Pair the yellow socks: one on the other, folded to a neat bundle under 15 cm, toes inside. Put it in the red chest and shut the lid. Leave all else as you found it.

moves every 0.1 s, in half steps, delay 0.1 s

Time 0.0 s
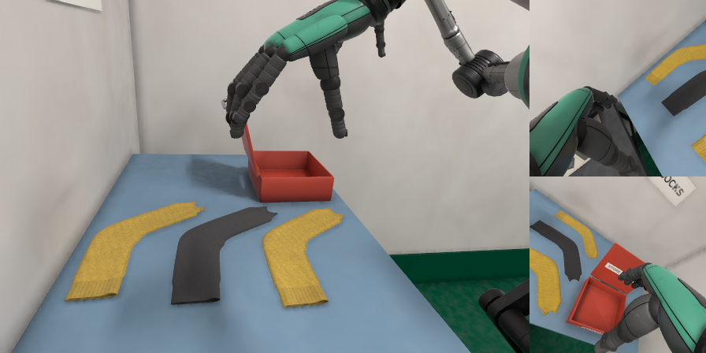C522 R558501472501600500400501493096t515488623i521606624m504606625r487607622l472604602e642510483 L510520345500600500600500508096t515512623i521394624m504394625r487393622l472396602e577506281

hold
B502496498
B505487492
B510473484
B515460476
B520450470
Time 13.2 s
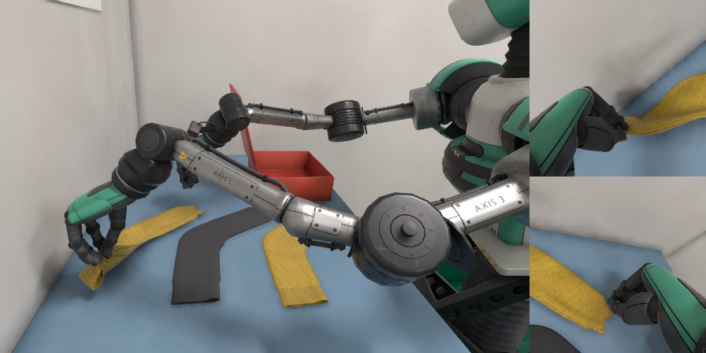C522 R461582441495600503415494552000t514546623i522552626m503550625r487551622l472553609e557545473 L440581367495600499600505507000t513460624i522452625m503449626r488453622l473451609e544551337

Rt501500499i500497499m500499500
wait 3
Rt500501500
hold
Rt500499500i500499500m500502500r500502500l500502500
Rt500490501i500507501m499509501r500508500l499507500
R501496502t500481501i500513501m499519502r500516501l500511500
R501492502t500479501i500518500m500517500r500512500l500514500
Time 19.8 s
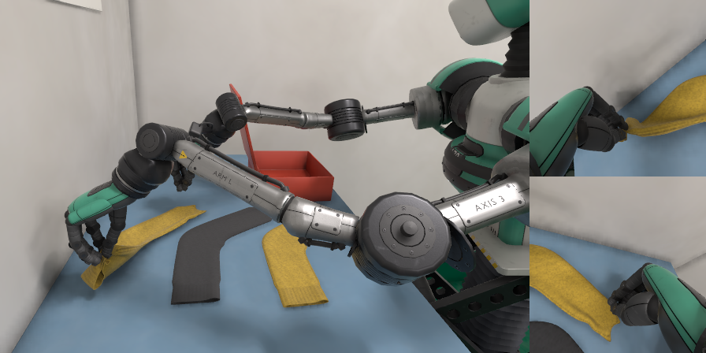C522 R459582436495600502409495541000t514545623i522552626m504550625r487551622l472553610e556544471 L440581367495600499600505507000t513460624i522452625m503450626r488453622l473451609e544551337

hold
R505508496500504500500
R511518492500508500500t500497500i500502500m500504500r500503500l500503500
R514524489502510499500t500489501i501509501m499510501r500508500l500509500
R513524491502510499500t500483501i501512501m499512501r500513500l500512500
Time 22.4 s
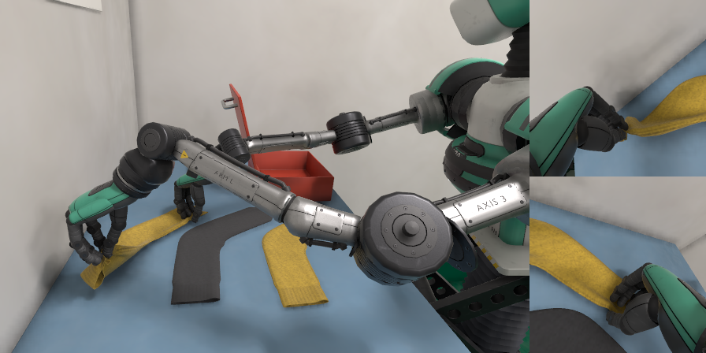C522 R462600433496600502414495552012t514531625i521558626m504558626r487559622l473561610e558551465 L441580367495600500600505507000t513460624i522452625m503450626r488453622l473451609e544551337

R493510508t500508499i500493499m500494499r500494500l500494500
R493510508t500508499i500494499m500495500r500494500l500494499
Ri500495499m500496500r500494500l500494499
R496510505t500508499m500496500r500495500
Rt500509499l500498500
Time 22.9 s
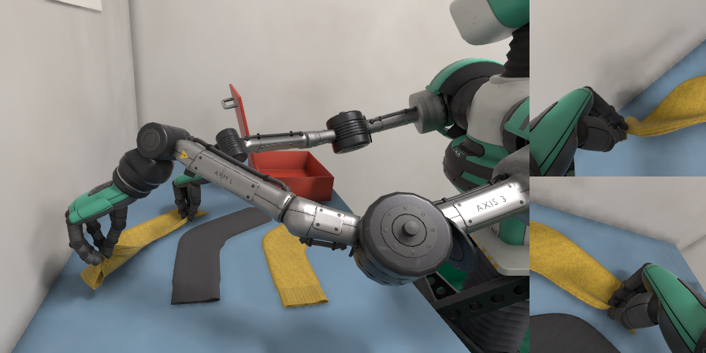C522 R461600434496600502415495552000t515537625i521551626m504550625r487550622l472551609e558550465 L441580367495600500600505507000t513460624i522452625m503450626r488453622l473451609e544551337

Rt501512496i500495498m500498499
Rt503527489i499487495m501494497
Rt505539480i497480491m501490494
Rt505541478i496478490m501489494
hold
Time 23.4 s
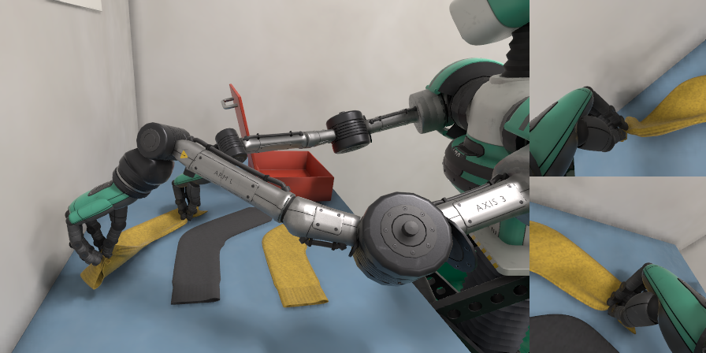C522 R461600434495600503415495552000t515540625i523548625m504548625r487547622l472549609e558550464 L441580367495600500600505507000t512460624i522452625m503450626r488453622l473451609e544551337

hold
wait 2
R500492503
R500476503
R500456503
R501442502
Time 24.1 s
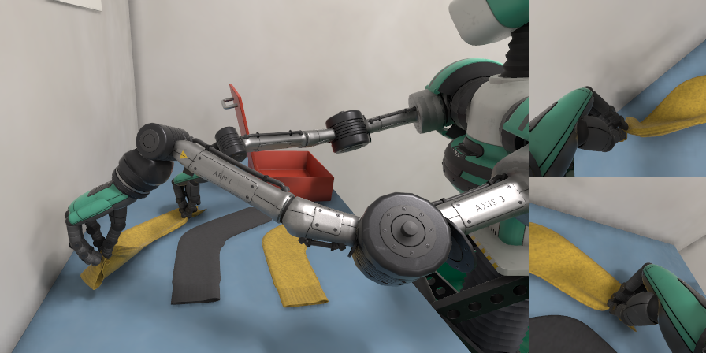C522 R461598435496600503415495552000t514543624i522548625m504548625r487547622l472549609e558550465 L440581367495600500600505507000t513460624i522452625m503450626r488453622l473451609e544551337

R502432499e491470512
R502432499
R500456500
R500482500
hold
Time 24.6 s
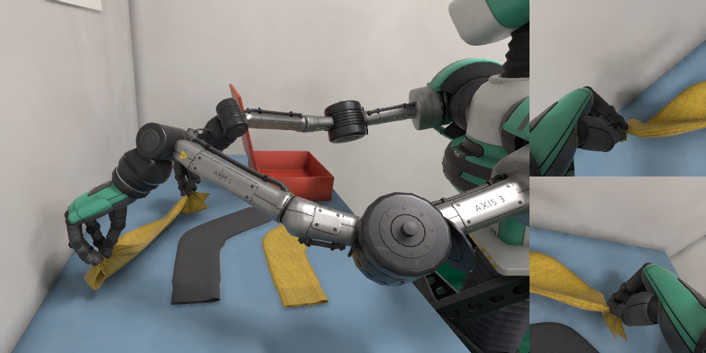C522 R461584435495600503415495552000t514543624i522548625m504548625r487547622l472549609e556544467 L440581367495600500600505507000t513460624i522452625m503450626r488453622l473451609e544551337

hold
hold
hold
hold
hold
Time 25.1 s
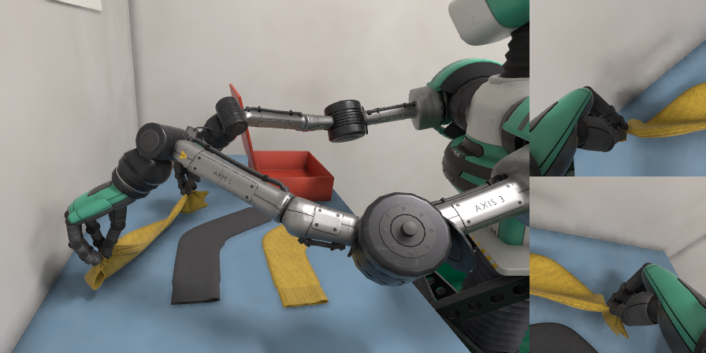C522 R461583435496600503415495552000t514543624i522548625m504548625r487547622l472549609e556544467 L440581367495600499600505507000t513460624i522452625m503450626r488453622l473451609e544551337

hold
hold
hold
hold
hold
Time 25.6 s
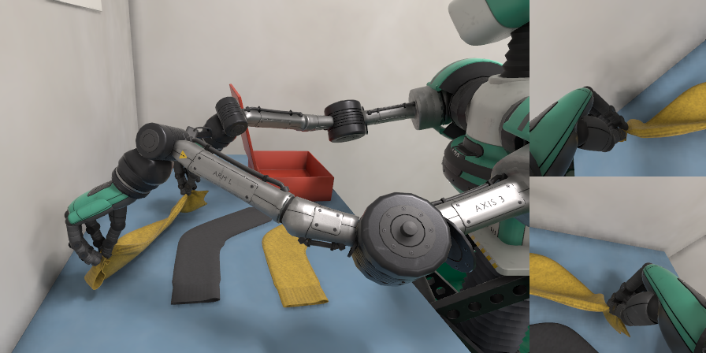C522 R461583435496600503415495552000t514543624i522548625m504548625r487547622l472549609e556544467 L440581367495600499600505507000t513460624i522452625m503450626r488453622l473451609e544551337

hold
hold
hold
hold
R500496500 L500496500
